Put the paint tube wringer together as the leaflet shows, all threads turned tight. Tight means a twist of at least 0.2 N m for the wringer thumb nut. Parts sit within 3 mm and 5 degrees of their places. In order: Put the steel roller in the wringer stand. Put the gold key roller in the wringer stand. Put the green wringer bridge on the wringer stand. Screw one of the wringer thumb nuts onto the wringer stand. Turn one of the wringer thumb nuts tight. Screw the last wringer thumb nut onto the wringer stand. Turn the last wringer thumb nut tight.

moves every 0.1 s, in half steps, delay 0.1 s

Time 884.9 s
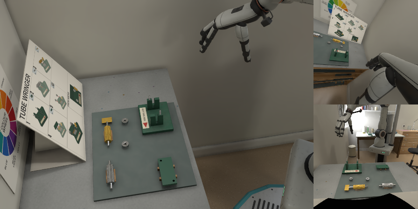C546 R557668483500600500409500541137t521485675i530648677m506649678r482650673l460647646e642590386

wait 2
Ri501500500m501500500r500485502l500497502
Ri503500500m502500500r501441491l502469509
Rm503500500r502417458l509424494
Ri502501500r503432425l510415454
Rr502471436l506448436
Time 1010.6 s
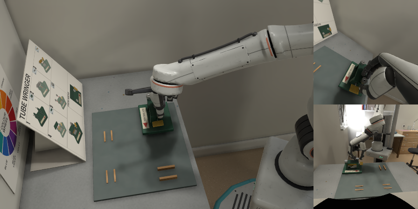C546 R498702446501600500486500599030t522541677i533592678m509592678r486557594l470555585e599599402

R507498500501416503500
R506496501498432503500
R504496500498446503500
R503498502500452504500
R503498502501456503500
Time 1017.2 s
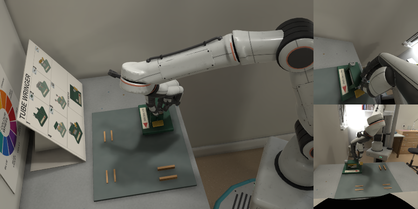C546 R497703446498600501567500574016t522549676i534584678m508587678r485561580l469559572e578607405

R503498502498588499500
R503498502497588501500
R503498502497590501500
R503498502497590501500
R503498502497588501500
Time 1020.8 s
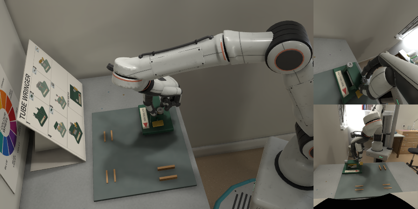C546 R497703446500600499567501574030t522541676i534592678m509592678r486558593l470555584e577608405

R504496498501410503500
R506496497501410503500
R505496499502410501500
R505496499501410503500
R505498499501410503500
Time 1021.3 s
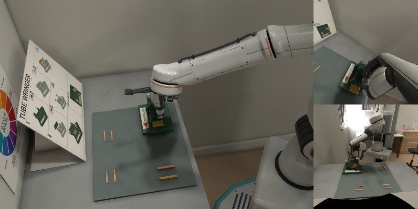C546 R498702446501600500488500599030t522541676i534592678m509592678r486558593l470555584e601599402

R507498500501422503500
R504496500498438503500
R503496502498450503500
R503496502500454504500
R503496502501458503500
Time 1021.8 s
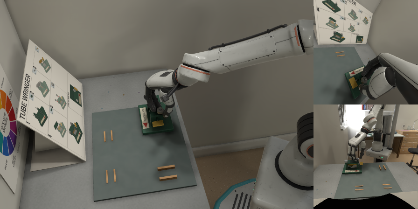C546 R498702446501600500428501570030t522541676i534592678m509592678r486558593l470555584e616597400

R503498502499464502500
R502498504499466502500
R502498504499468502500
R503498502499468502500
R502498501497466501500
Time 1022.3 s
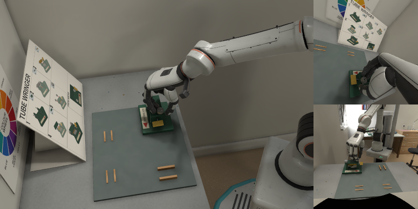C546 R499702446500600501408500540030t522541676i534592678m509592678r486558593l470555584e618597400

R501498503497464501500
R501498503499464502500
R502498501499464502500
R502498501497464501500
R501500503497458501500
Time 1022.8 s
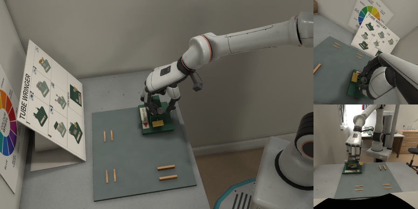C546 R499702446500600501400500507030t522541676i534592678m509592678r486558593l470555584e615597402

R501500503497448501500
R501498503497444501500
R501498503498436499500
R501500503498424499500
R500500504498416499500
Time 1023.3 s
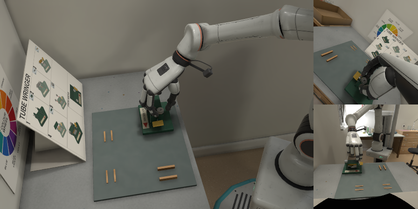C546 R499702446499600501409500458030t522541676i534592678m509592678r486558593l470555584e605599409

R500500504497414498500
R501500503498424496500
R501502503498444496500
R502502501498468496500t500505500i500494500m500495500
Rt499510500m500490500
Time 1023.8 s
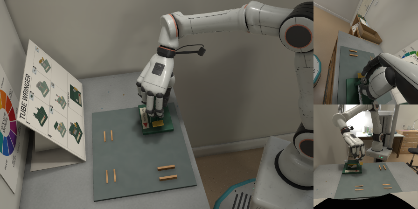C546 R498702447498600501458500409030t522541676i534592678m509592678r486558593l470555584e588605422

R503500499498498499500t499504500i500493500m500495500
Rt500504500i500494499m500500499
R502500501t501508497i499495498m499494497r500500499l500500499
R502498501501500498500t502519494i498492497m499489496r500500496l501501496
Ri498492497m499488496
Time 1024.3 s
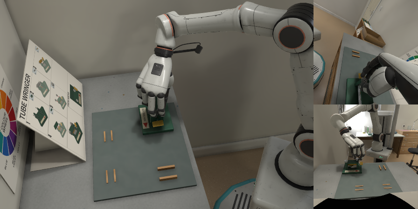C546 R498703447499600500464500407018t521547677i534585678m509588678r486557593l470555584e586606423

Rt502518494i498491497r500500496l501501496
Rr500500496l501501497
Rt501517494r500501496l501501497
Rr500501496l500501497
hold
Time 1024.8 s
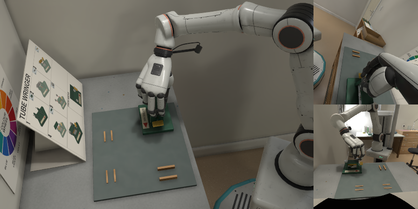C546 R498703447499600500464500407015t522549676i534584678m508586678r486558587l470557578e586607423

Rt501517495r500501496l500501497
hold
Rr500501496l500501497
hold
R502496501500502500500t500517495m500490496r499502498
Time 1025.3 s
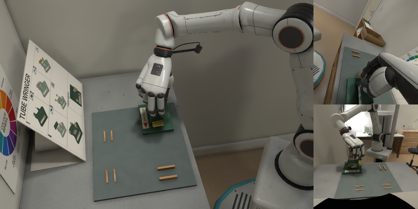C546 R498703447499600500464500407015t522549676i534584678m508586678r486559581l469559574e586607423

R503496499500516500500
R503496499500536500500
R503496499499560502500
R503498499501582503500t501519493m500489495
R504498498502588501500t502521493i498490497m500488495
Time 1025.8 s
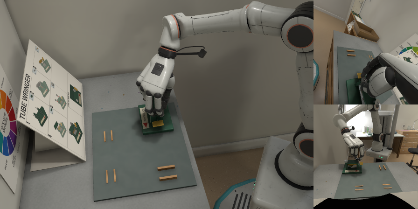C546 R499703447500600500441500420016t521549676i534584678m509586678r485560580l469559573e592603419

R504496498502586501500t502522492m499487495r500501499
R504496498502574504500
R504498498502562504500
R503498499503556502500
R503498499503548502500
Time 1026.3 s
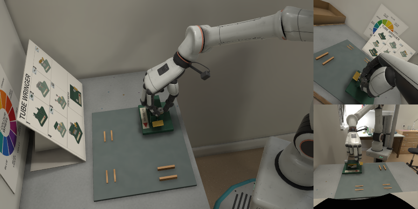C546 R499703446500600499402500481015t521549676i534584678m508587678r486561579l469559572e609598406

R503498499503542499500
R503498499503538499500
R503498499502534501500t501520493
R503498499502534501500
R503498499503534499500
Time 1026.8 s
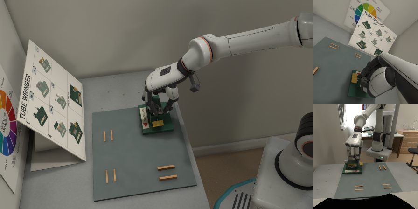C546 R499702446499600499402499520015t522550676i534584678m508587678r486561579l469559572e616597401

R503498499501534498500
R503498499501534498500
R503498499501532498500
R503498499501532498500
R503498499501534498500
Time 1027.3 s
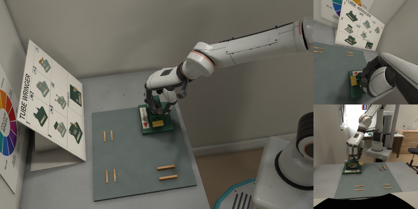C546 R498702446499600500414500551015t521550676i534584678m508587678r486561579l469559572e618597400

R503498499501540498500
R503498499501548498500
R503498499501552498500t500519493
R502498501501560498500
R500498500501574498500
